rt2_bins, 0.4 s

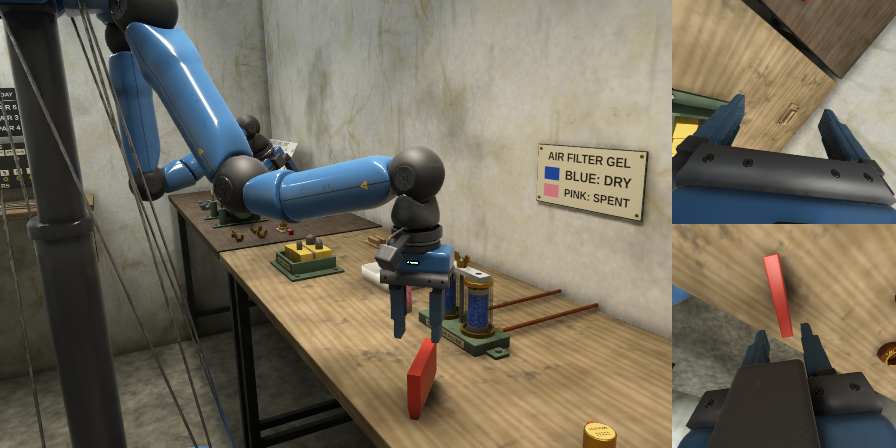R 355 -655 126, 0 0 -100, 70 -72 0, 42. L 486 278 196, 52 8 -85, 77 39 51, 94. Base. Camera -24 -1248 451, 39 89 -23, 91 -41 -5

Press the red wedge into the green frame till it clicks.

0 128 127 104 128 128 130 140 128 128 128 128 128 128 0 128 128 128
